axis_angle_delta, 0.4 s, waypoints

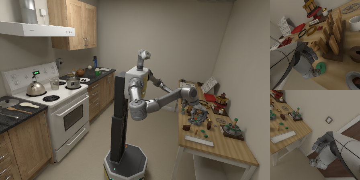R 588 -388 1243, 0 0 -100, 96 30 0, 33, tips 15 26 134, 25 75 135, 7 75 135, -11 43 71. L 604 535 897, 0 0 -100, -71 -70 0, 33, tips 15 -26 134, 25 -75 135, 6 -75 135, -11 -43 71. Base. Camera 360 -1341 1772, -22 90 -37, 96 27 9

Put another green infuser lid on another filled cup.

right rotation: 0.99 0.13 0.08 0.1; gripper: 3.3; thumb: 0.0 0.0 0.0; index: 0.0 0.0 0.0; middle: 0.0 0.0 0.0; ring: 0.0 0.0 0.0
left position: 0.1 -0.1 -0.2; rotation: -0.07 0.09 0.99 0.7; gripper: 3.3; thumb: 0.0 0.0 0.0; index: 0.0 0.0 0.0; middle: 0.0 0.0 0.0; ring: 0.0 0.0 -0.1
base: 0.0 0.0 0.0
